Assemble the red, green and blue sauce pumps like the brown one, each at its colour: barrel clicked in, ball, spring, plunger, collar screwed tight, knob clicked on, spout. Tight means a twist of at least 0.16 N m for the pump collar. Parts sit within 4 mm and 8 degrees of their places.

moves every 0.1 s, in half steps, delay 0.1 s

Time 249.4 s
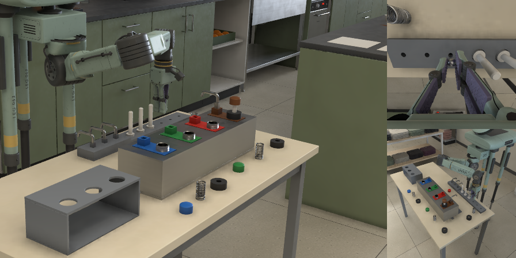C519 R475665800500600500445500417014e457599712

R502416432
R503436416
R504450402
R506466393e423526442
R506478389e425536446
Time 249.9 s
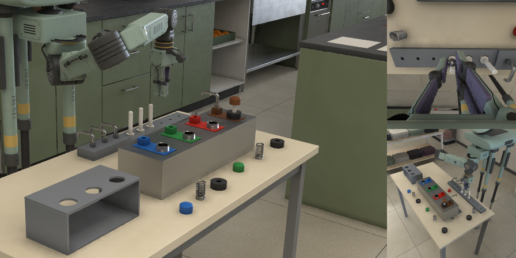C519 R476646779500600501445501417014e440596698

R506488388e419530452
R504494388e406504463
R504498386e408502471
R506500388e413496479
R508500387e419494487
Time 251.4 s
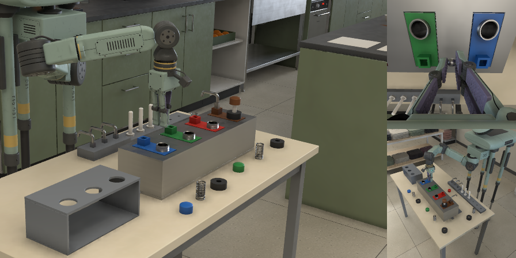C519 R480643688500600501445500417014e392601684

R506512399
R504528434
R502538468
R504528492
R502510500
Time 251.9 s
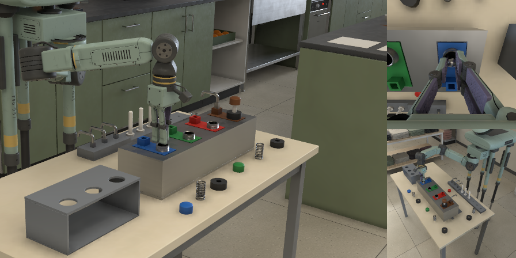C519 R481649670500600500445500417014e393605683

hold
hold
hold
hold
R500500500500500500512
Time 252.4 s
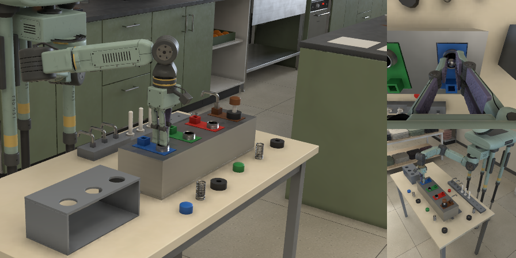C519 R481649670500600500445500417014e393605683

hold
hold
hold
hold
hold
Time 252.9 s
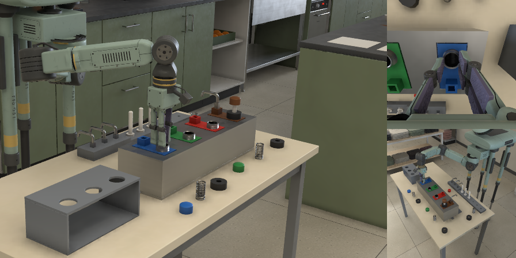C519 R481649670500600500445500417026e393605683

hold
hold
hold
hold
R506480506
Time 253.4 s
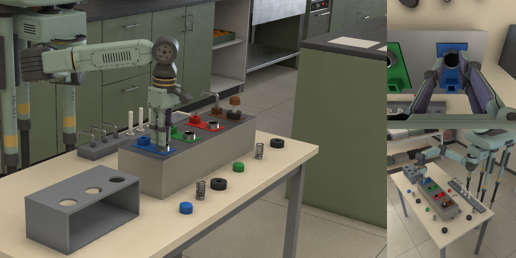C519 R481649670500600500445500417026e393605683

R517462515500500500520
R542464538
R565480556
R578494568
R578504570
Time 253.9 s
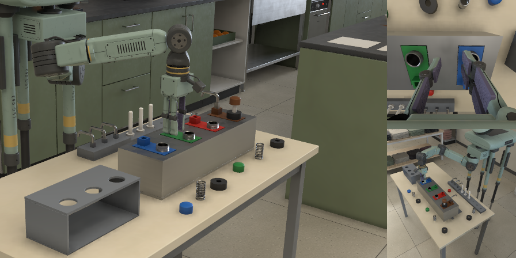C519 R492643680500600500445500417041e402601684

R580506570
R580506572
R578506570
R578506570
R580506570
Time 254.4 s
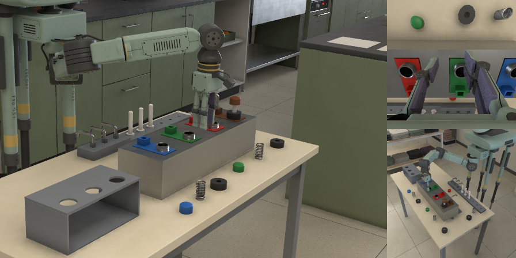C519 R513644699499600500445500417046e423600689

R580506570
R580506572
R580506572
R580508570
R578510568
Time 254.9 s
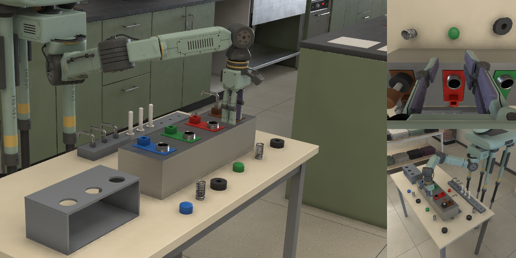C519 R535646718499600500445500417046e445600700

R576518568
R576530566
R565550554
R551566545
R532566528
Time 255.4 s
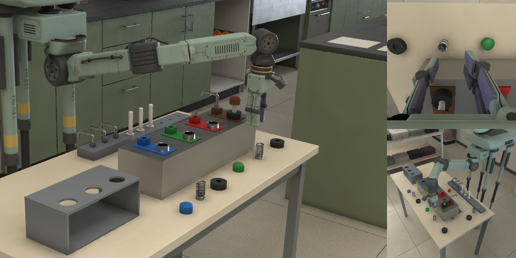C519 R554655735499600500445500417046e465605717

R515552511
R504528502
R500510500
hold
hold
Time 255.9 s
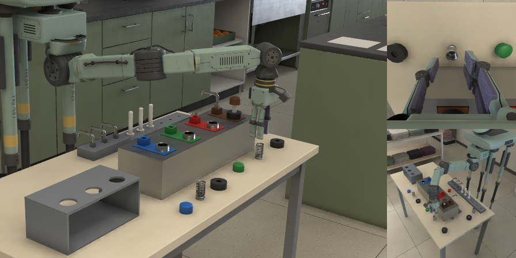C519 R557664738500600500445500417046e468610720

R500522498
R502544500
R502552500
R500546502
R498528500
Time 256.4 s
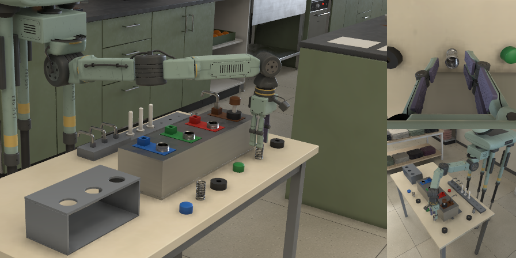C519 R557672738500600500445500417046e469614719

R500508500
hold
R500500500500500500474
R500500500
hold
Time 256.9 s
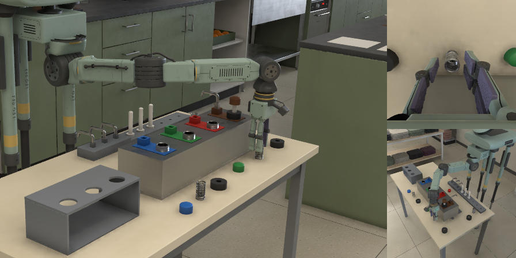C519 R557675738500600500445500417044e469616719

hold
hold
hold
hold
R500500500500500500494
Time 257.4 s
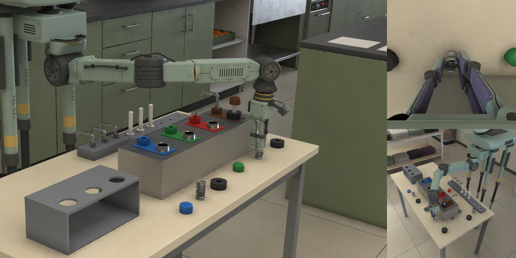C519 R557675738500600500445500417025e469616719

hold
hold
hold
hold
R500476500
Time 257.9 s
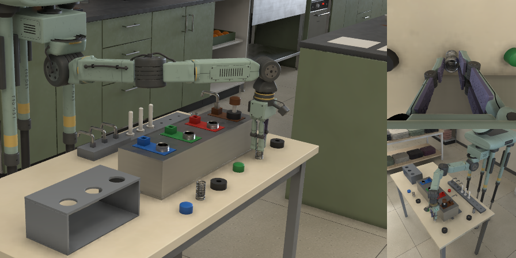C519 R557675738500600500445500417024e469616719

R498448500
R494418498
R490402497
R480394493
R465398488
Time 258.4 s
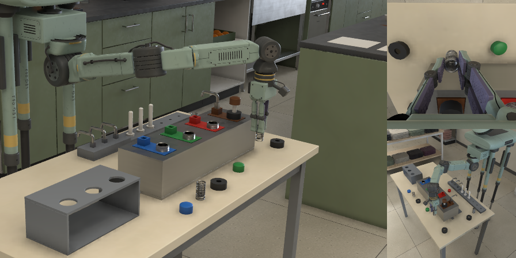C519 R555656737500600500445500417024e468608720

R447414481
R431432476
R414456471e428478436
R402478467
R400496466
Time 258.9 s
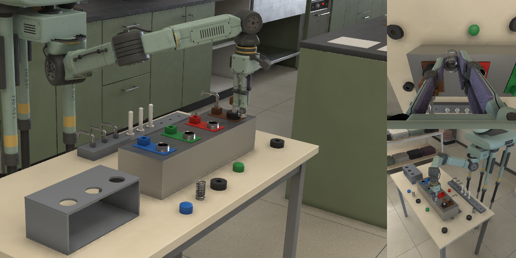C519 R537637731501600499445500417024e454597709

R402502467
R424512474
R449520483
R476516493
hold
